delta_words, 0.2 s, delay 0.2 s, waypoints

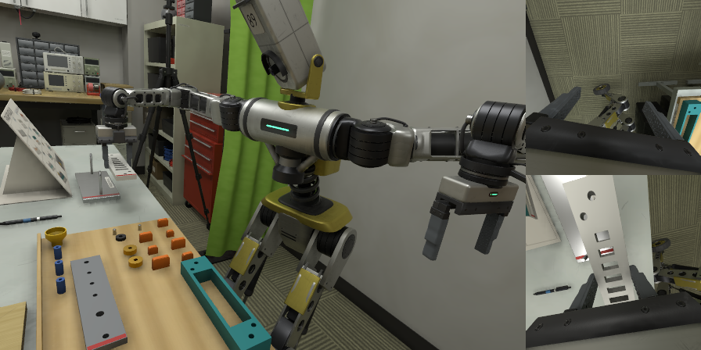R -438 312 959, 1 100 0, 83 0 56, 56. L 353 235 453, 0 100 0, -95 0 -32, 110. Base. Camera 441, 3 30 95, 99 -11 0

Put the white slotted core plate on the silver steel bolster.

R left 40 away 65 tipaway 0 close 12 L right 0 B500500500
